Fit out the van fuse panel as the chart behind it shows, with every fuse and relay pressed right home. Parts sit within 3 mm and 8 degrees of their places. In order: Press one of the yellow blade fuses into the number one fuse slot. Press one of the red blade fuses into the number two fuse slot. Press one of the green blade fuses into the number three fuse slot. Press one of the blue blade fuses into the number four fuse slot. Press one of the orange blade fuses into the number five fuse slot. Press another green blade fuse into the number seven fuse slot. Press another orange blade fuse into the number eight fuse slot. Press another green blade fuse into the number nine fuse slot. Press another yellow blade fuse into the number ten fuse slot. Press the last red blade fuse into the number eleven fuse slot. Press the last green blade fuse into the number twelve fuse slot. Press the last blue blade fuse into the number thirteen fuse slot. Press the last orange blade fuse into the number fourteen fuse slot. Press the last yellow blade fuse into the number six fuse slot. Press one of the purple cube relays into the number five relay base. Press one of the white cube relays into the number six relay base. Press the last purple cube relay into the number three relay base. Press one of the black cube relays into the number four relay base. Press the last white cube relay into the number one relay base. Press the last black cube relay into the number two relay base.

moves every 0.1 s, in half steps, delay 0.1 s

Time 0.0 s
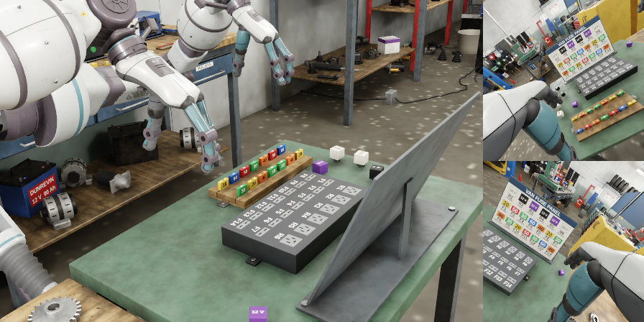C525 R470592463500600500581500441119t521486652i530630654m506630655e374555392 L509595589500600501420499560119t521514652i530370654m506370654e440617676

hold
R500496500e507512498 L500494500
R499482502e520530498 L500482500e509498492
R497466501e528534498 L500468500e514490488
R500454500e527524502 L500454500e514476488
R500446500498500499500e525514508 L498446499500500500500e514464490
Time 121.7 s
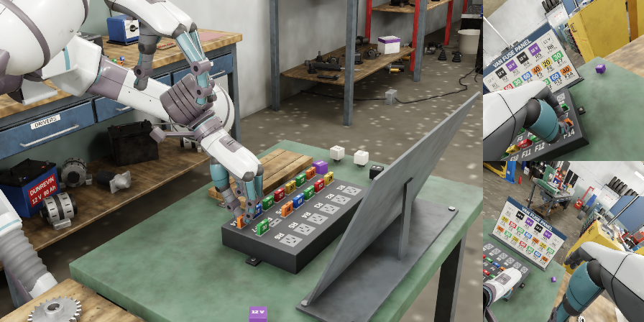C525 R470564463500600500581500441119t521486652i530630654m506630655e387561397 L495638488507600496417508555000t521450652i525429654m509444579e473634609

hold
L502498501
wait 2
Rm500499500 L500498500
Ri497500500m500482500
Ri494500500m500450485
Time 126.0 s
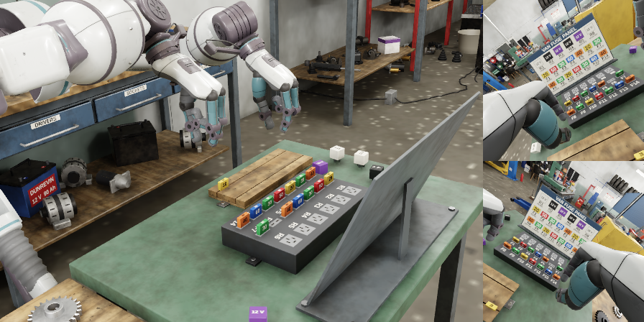C525 R477605508500600500579500439008t522538653i523578655m509554593e408547421 L520613555503600498420504560008t521462653i524422655m509445592e448606666

R509544551 L560478588e487522500
R508544549 L562478584504502501500e496508499
R506546548 L565476581504502501500e502494501
R508546549 L569476580504502501500
R510544549500502500500 L569478580
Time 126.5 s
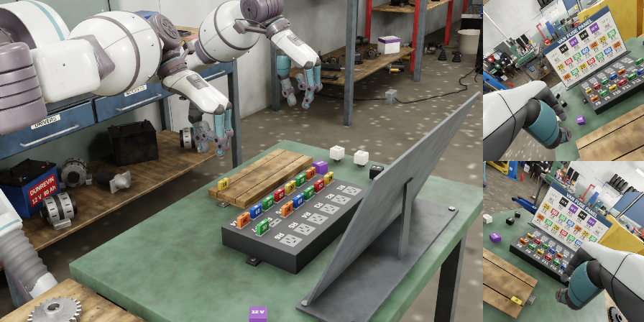C525 R480618523500600500579500438008t522538653i523578655m509554593e416553433 L538606580501600499421501562008t521462653i524422655m509445592e447608666

R510546549e531540548 L570478578502502501500
R510544549e529546547 L566478569
R508544549 L557482558
R506538542 L544486545503500499500
R504532535 L532490533503502499500
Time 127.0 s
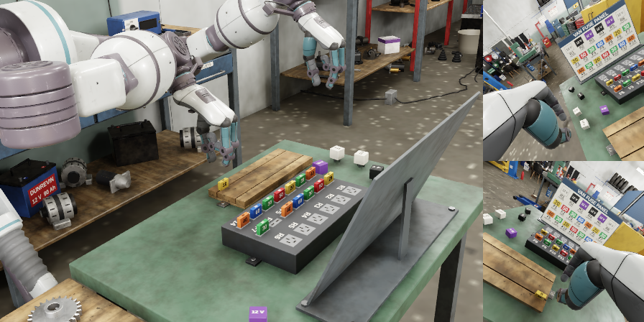C525 R482629534500600500578500438008t522538653i523578655m509554593e423563444 L552601596500600500422500562008t521462653i524422655m509445592e450601667

R504524526 L524492524
R504518520 L517494518
R504514514 L513496512
R501508509 L508498507
R501504504 L503500503
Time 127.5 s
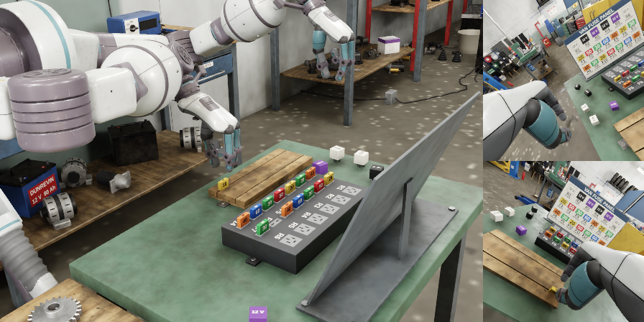C525 R483634540500600500578500437008t522538653i523578655m509554593e425566449 L557600602500600500422500563008t521462653i524422655m509445592e451597667

R499502502498502499500
hold
R500500500500500500500 L500500500
hold
R497512495
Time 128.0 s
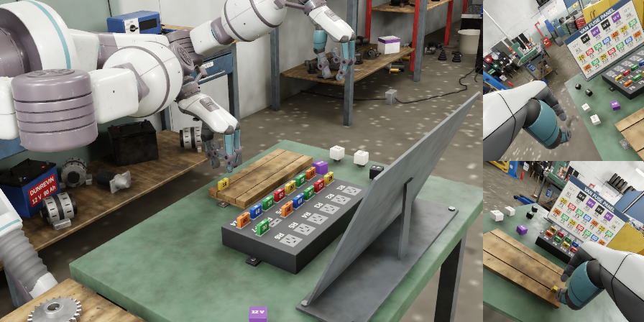C525 R483634541500600499578499437008t522538653i523578655m509554593e426566450 L558600602500600500422500563008t521462653i524422655m509445592e451598667

R497526491e496528486
R497534491e497546491
R500532494e497550495
R500524500
R500518500
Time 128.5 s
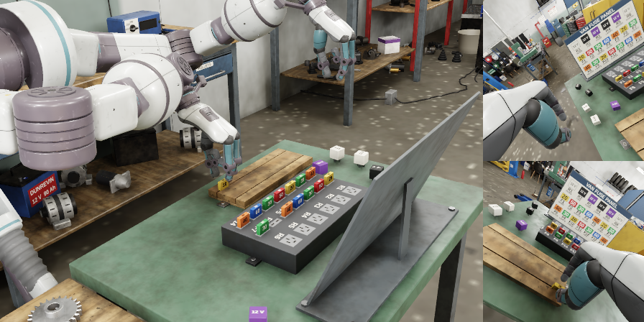C525 R482641539500600500578500437008t522538653i523578655m509554593e425575448 L558599602500600501422500563008t521462653i524422655m509445592e451597667

R499510502
hold
R500500500
hold
Rt500501500
Rt500504500i501496500
Rt500505500
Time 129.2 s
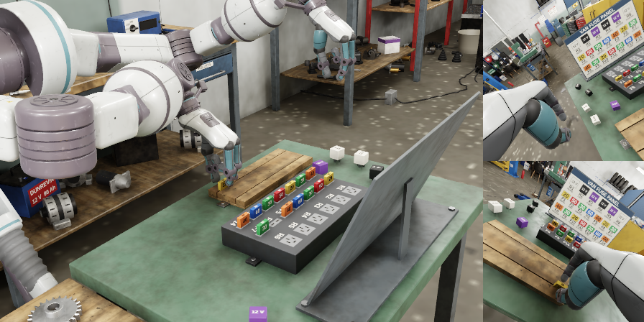C525 R482643539500600499578499437007t522539653i523578655m509554593e425576448 L558600602500600501422500563008t521462653i524422655m509445592e451597667

Ri501495500
R503500499t500504500i500496500
Rt500503500i500496500
R500500500t499504500i500495500
Rt499500500i500499500
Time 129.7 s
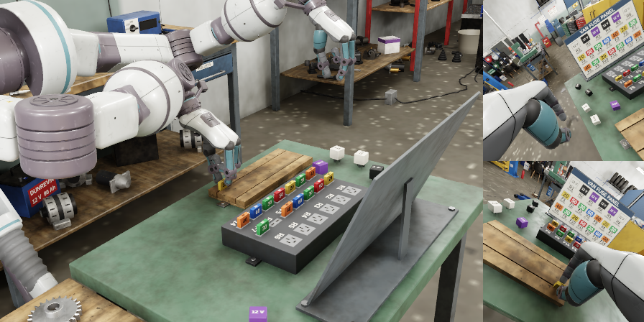C525 R483643539500600499578499437000t522544653i524572655m508554593e425576448 L558600602500600501422500563008t521462653i524422655m509445592e451597667

Rt500506498i501493498m500500498
Rt502512496i502488495m500499496
R500500500t502516494i503485494
R500484500t502515495m500500496
R500464500t502515495i503485495m500500496
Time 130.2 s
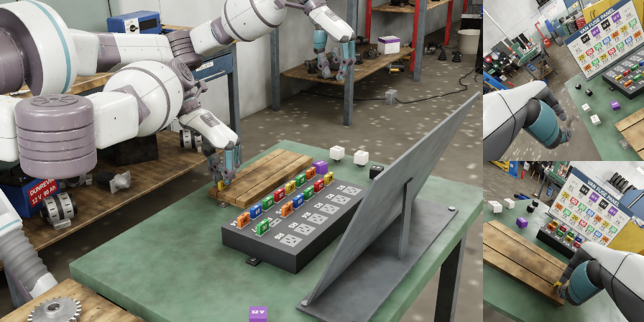C525 R483643539500600499578499437000t522546652i525570655m508554589e425576448 L558600602500600501422500563008t521462653i524422655m509445592e451597667

R501442496502502501500m500500496e498468493
R504428489502504501500m500500496e497460491
R518430464500504500500m500500496e490462478
R532448437499504502500e482472459
R544470413500506500500m500500497e475482446
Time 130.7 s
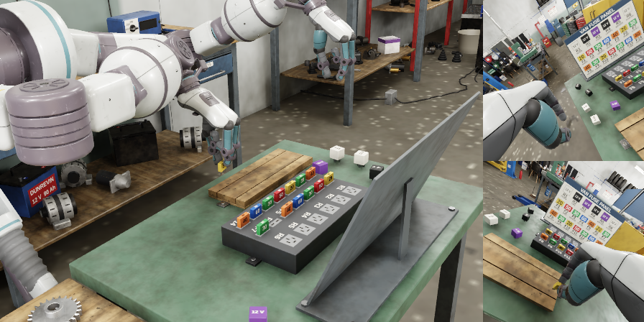C525 R485627534500600500576500435000t521546652i526569655m509554583e423567443 L558599602500600500422500563008t521462653i524422655m509445592e451597667

R548488406e472494443
R551496403500504500500t503515495i501485494m500501498e473496447
R550498402500504500500e470492449
R550498402500506500500m500502498e473498454
R550494402e473496458
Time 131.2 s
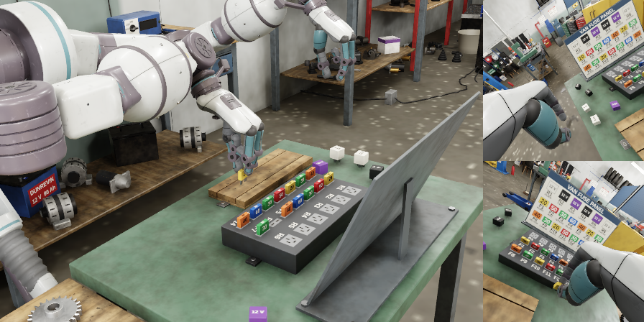C525 R498624509500600500573500432000t521546652i524569655m509555580e416565429 L558599602500600500422500563008t521462653i524422655m509445592e451597667

R546500407500504500500e476500463
R545498416501504498500e480498471
R533510435501504498500e486504479
R521520459e492510487
R510524480
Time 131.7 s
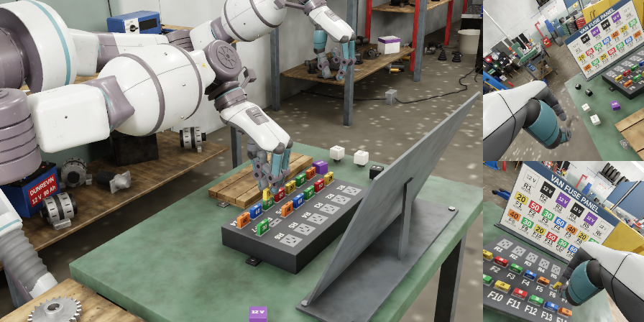C525 R509625488499600501571501429000t521546652i524569655m509556578e411566422 L558600602500600501422500563008t521462653i524422655m509445592e451597667

R502528494
R500522500
R500516500
R500508500
hold
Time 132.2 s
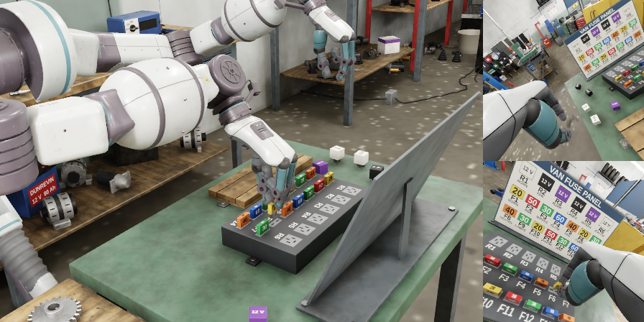C525 R510631487500600501571500429000t521546652i524569655m509556578e411569421 L558600602500600501422500563008t521462653i524422655m509445592e451597667

R499500502t505515495
hold
hold
hold
R502506501497504497500
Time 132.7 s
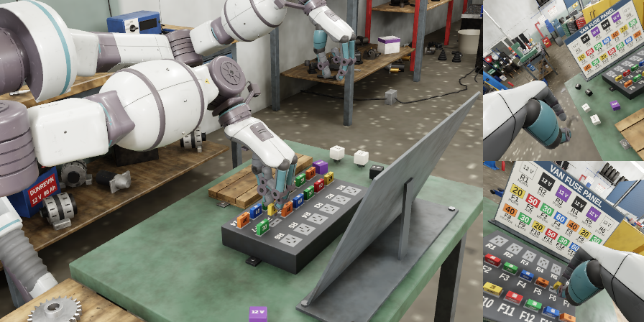C525 R510631487500600500571500429000t522546653i524569655m509556578e411569422 L558600602500600501422500563008t521462653i524422655m509445592e451597667

R501512503494508492500
R501514503
R501510498497502497500
R500508494
R500510494
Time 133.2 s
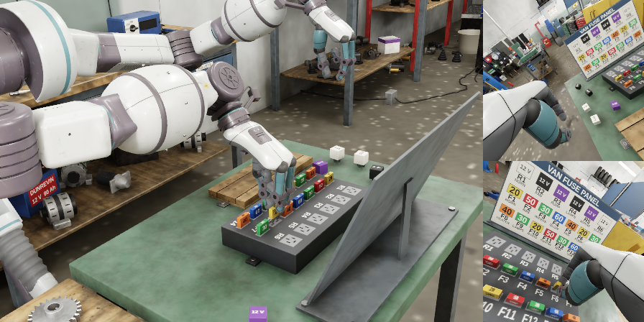C525 R510633487504600497568495427000t522546653i524569655m509556578e412571423 L558600602500600501422500563008t521462653i524422655m509445592e451597667

R501510498
R499510502
hold
hold
hold
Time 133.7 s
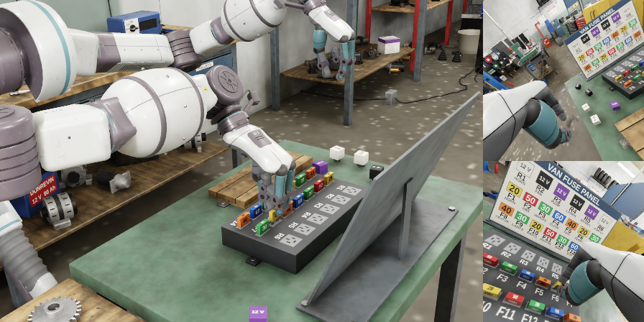C525 R510634487504600497568495427000t521546652i524569655m509556578e412571423 L558599602500600500422500563008t521462653i524422655m509445592e451597667

R500514500t506526490i505474489m500499502
R500522500t508540480i509461478
R500528500t508543477i509458475m500500501e500508500
R500530500
R500536500t509542478i510457475m500500499
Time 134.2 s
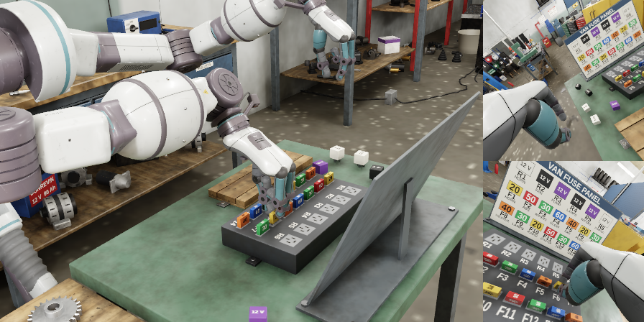C525 R510636487505600497568495427000t521548652i525569654m509556580e412572423 L557599602500600500422500563008t521462653i524422655m509445592e451598667

R503540499t507542478i509457474m500500499
R503534499
hold
R503522499
R503510499
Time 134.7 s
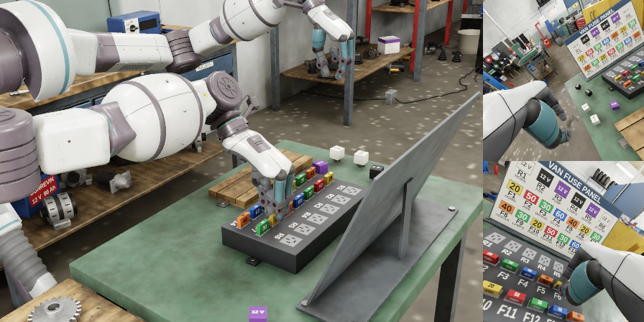C525 R510637487505600497568494427000t521548652i525569654m509556579e412573423 L557599602501600500422500563008t521462653i524422655m509445592e451598667

R503502499
R501496498
R501496498
hold
hold
Rt503523491i504477490
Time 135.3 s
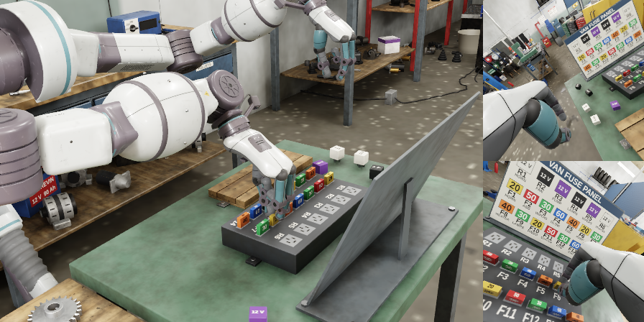C525 R510637487504600497568495427000t521547652i525569655m509556579e412573423 L558599602500600500422500563008t521462653i524422655m509445592e451597667

R500498500t499500500i500499500
Rt500499500i500501500
R500496500
R500480500t500500499i500500499e500482500
R500460500i500500499e500472500
R500438500t500496500i499505500m500500501e501464503
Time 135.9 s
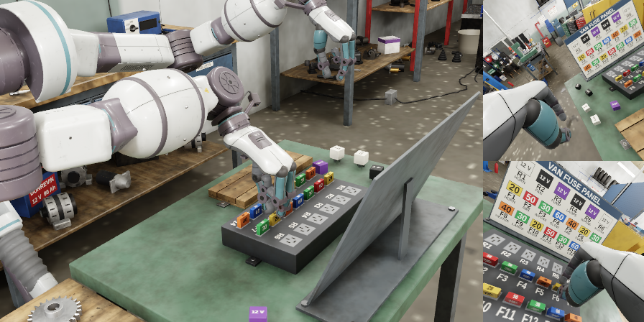C525 R510632487504600497568495427000t521545652i525570654m509556579e412570423 L558599602500600501422500563008t521462653i524422655m509445592e451597667

R498428499t500494501i499506501m500501504e498460499
R497432501t501494501i499506501m500500506
R499444502m500499505
R500458500m500498508
R502468501498502499500
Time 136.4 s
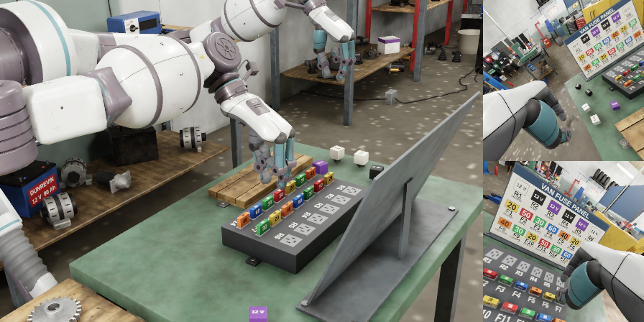C525 R510616487504600497568495427007t521539653i524578655m509555586e411562423 L558600602500600501422500563008t521462653i524422655m509445592e451597667

R502478501m500501504
R500484500500500500500m500500503
R500492500m500500503
Rm500500502
R500500500m500500501
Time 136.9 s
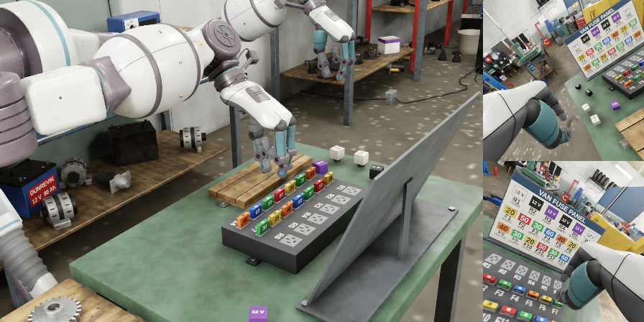C525 R510613487504600497568495427007t521539653i524578655m509554592e411560423 L558599602500600501422500563008t521462653i524422655m509445592e451597667

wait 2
B500502500
B500506500
B501510500
B501515500
B501519500
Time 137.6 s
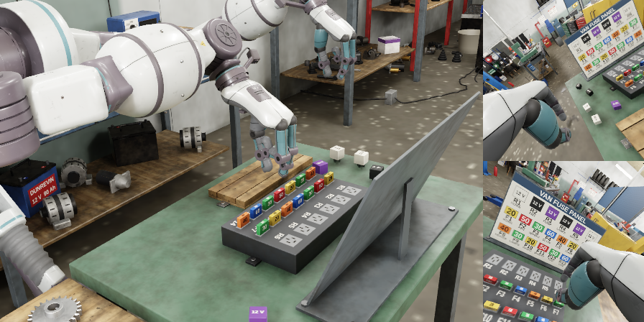C525 R512613489504600497568495427007t521539653i524578655m509554593e414560426 L560599604500600501422500563008t521462653i524422655m509445592e453597670

B501523500
B501526500
B501529500
B501532500
B501534500
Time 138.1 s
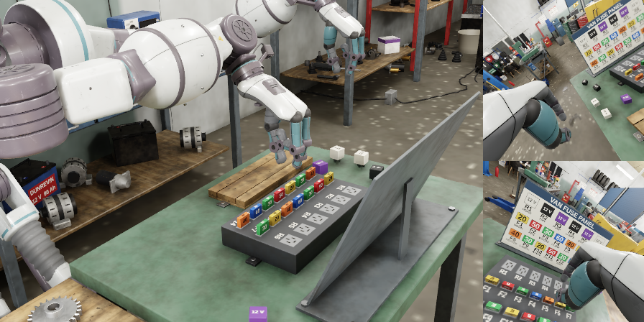C525 R520613499504600497568495427007t521539653i524578655m509554593e423560437 L568599614500600501422500563008t521462653i524422655m509445592e462597681

B502536500
B502538500
B502539500
B502539500
B502539500
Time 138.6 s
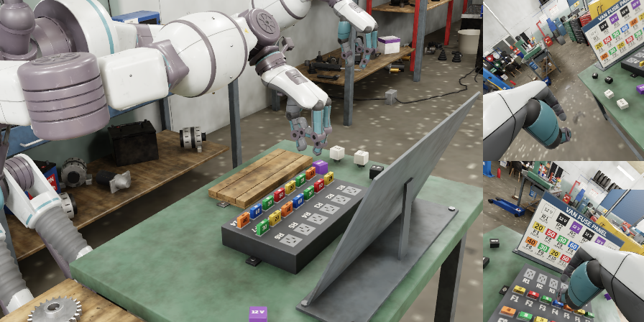C525 R533613514504600497568495427007t521539653i524578655m509554593e435560452 L580600629500600501422500563008t521462653i524422655m509445592e475597696

B501539500
B501538500
B502537500
B502535500
B501532500
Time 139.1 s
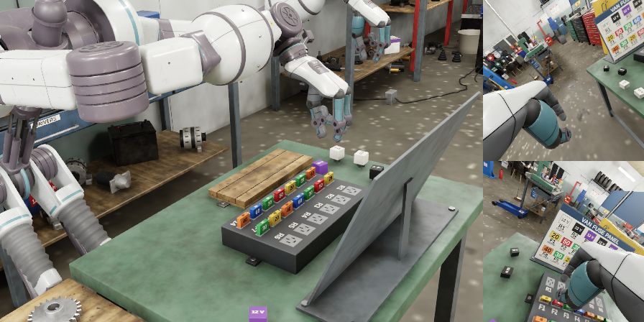C525 R546613530504600497568495427007t521539653i524578655m509554593e448560468 L593599645500600500422500563008t521462653i524422655m509445592e487597712

B501529500
B501527500
B501523500
B501519500
B501515500
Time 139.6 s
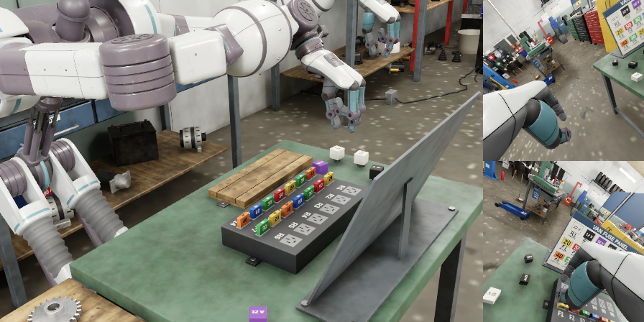C525 R555613542504600497568495427007t521539653i524578655m509554593e456560478 L603600657500600500422500563008t521462653i524422655m509445592e495597722

B501511500
B500507500
hold
hold
hold
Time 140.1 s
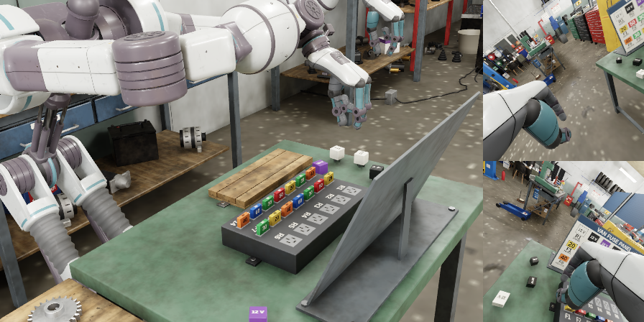C525 R557613545504600497568495427007t521539653i524578655m509554593e458560481 L605600660500600500422500563008t521462653i524422655m509445592e498597725

hold
hold
hold
hold
hold
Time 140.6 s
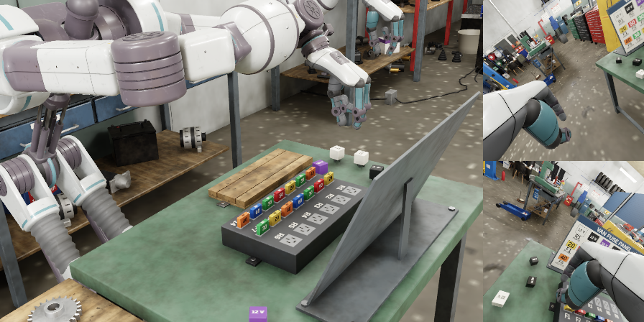C525 R557613544504600497568495427007t521539653i524578655m509554593e458560481 L605600660500600501422500563008t521462653i524422655m509445592e497597725

R499500497
R491502482500496500500t500496501i499504500
R480506462500494500500t500492501i499507500
R471510439500490500500t500489500i499510499
R463512423502486501500i499508500e437506426
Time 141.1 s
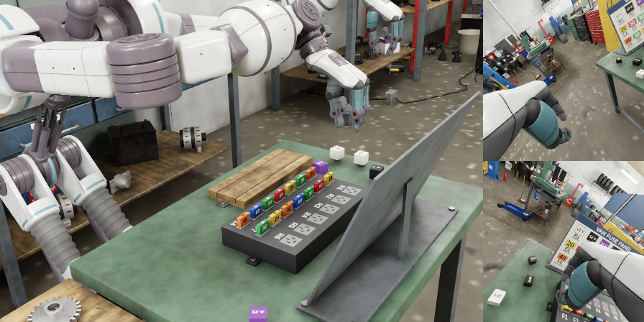C525 R554614538504600497571494430017t521532654i523584655m509554593e453561473 L605600660500600500422500563008t521462653i524422655m509445592e497598725

R457512411501484503500e427506420
R451512403501484503500e415508417
R450514400501484503500e408510419
R450516400502482501500e404514424
R450516400502482501500e399510428
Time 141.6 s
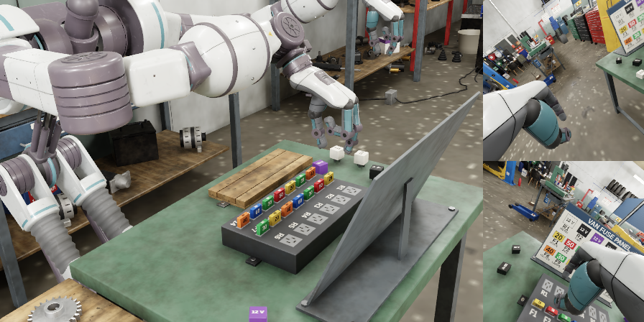C525 R543617515504600498580496440024t521527653i522589655m509554593e430563452 L604600659500600500422500563008t521462653i524422655m509445592e497598725

R450516398501484503500
R452514399501484503500
R451518401501482503500e399516449
R450514398500482500500e397510455
R450514400500482500500e401508463
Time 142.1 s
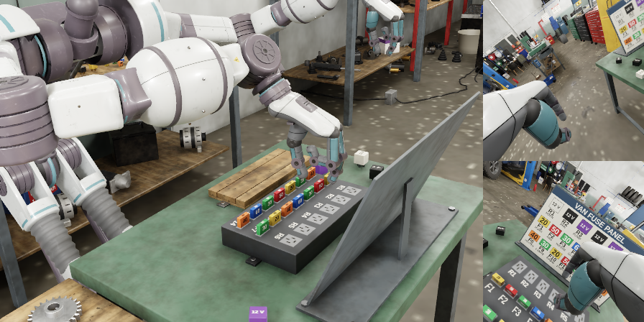C525 R530621489503600499589497454024t521527653i522589655m509554593e404567438 L605600659500600500422500563008t521462653i524422655m509445592e497598725

R450516400501484503500e401514467
R450514398501484503500e409510476
R452516399499482502500e409512478
R451514401500482500500e413506483
R449518402501484503500e420510487
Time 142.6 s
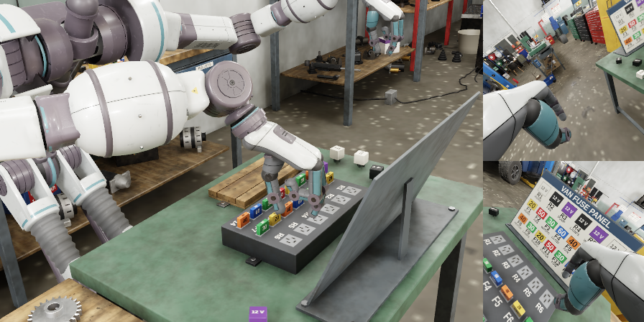C525 R517626462502600499595498469024t521527653i522589655m509554593e380570431 L604600659500600500422500563008t521462653i524422655m509445592e498598725

R452508399500484500500e421504492
R450518400501482503500e428510494
R451514401500482500500e436510497
R455518408499484502500e446510498
R461518418499486502500e458508499
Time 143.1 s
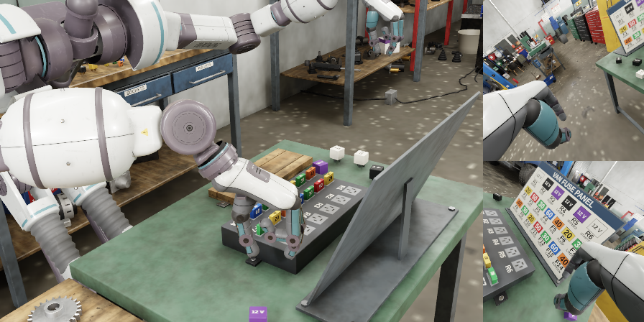C525 R504629436501600500599499484024t521527653i522589655m509554593e362572429 L604600659500600500422500563008t521462653i524422655m509445592e497598725

R472522441499490502500
R482524463500492500500
R491530482
R495526490500496500500
R499518497
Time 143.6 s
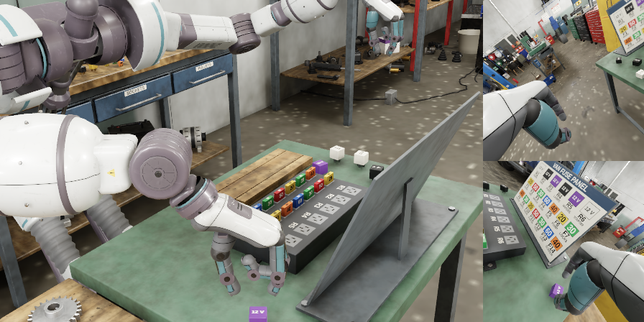C525 R498636424501600500600499492024t521527653i522589655m509554593e358575429 L604600659500600500422500563008t521462653i524422655m509445592e497597725

R500510500
R500506500
R500502500
hold
hold
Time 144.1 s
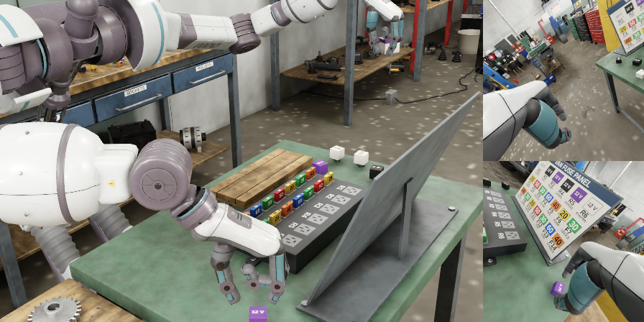C525 R498638424501600500600499493024t521527653i522589655m509554593e358576429 L604600659500600501422500563008t521462653i524422655m509445592e497597725

R506512494501500503500
R511526487
R510534488
R504530495
R500524500e500502500
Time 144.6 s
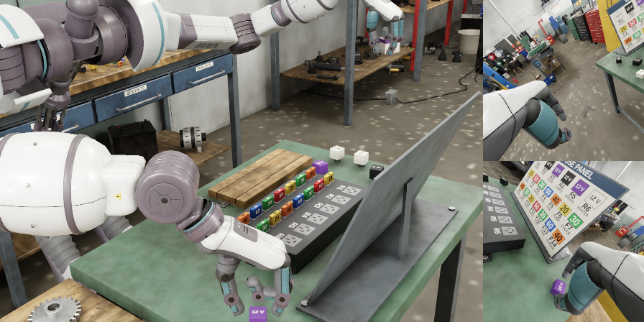C525 R500644422499600500600501493024t521527653i522589655m509554593e361578429 L605600659500600501422500563008t521462653i524422655m509445592e497597725

R499516502
R499508502
hold
hold
hold
R501500498t500502500i500497500
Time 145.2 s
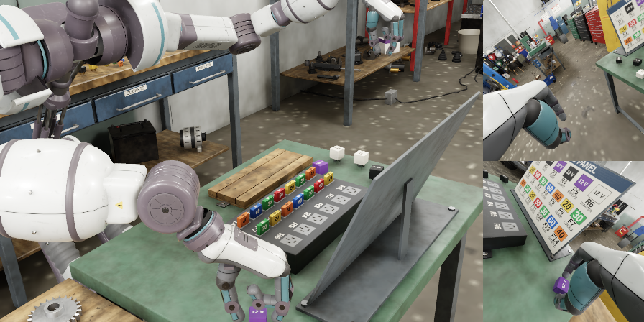C525 R499646422499600500600501493024t521527653i522589655m509554593e361578429 L605600659500600501422500563008t521462653i524422655m509445592e498597725

R503500497t500505500i501494500
Ri501494500
Rt500504500i501494500
Rt500504500i500494500
Ri500494500
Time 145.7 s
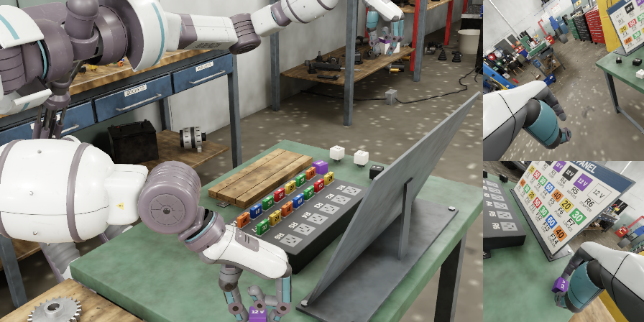C525 R500646422499600500600501493014t522533653i523581655m509554593e361578429 L605600659500600501422500563008t521462653i524422655m509445592e498597725

Rt500504500i501494500
Rt500503499i501495498
Rt501509498i502490497m500500497
R500496500t501516496i502485495m500499496
R500480500
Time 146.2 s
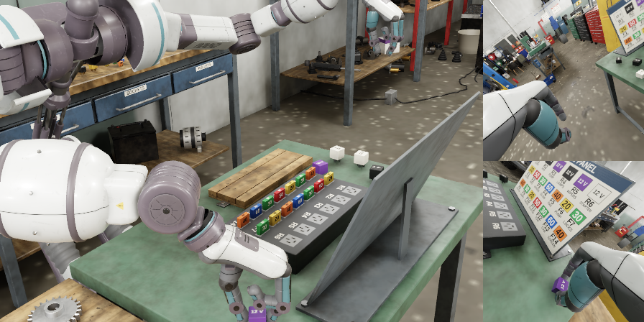C525 R500645422499600500600501493011t521534653i524577655m509554590e361578429 L605600659500600501422500563008t521462653i524422655m509445592e498597725

R500462500500502500500t502517495i502484495m500500496
R500452500500512500500m500500496
R499450502500524500500t502516496m500500496
R501452504500534500500m500500496
R503456509500536500500e504472499
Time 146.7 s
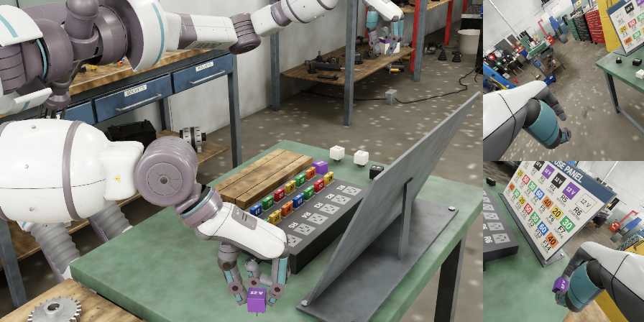C525 R500634422500600501597501477011t521535653i523577655m509554584e360574429 L604600659500600501422500563008t521462653i524422655m509445592e498597725

R508460515500538500500m500500496
R510464522499538502500
R514474529499538502500m500501497
R516482535500538500500
R517492539500538500500
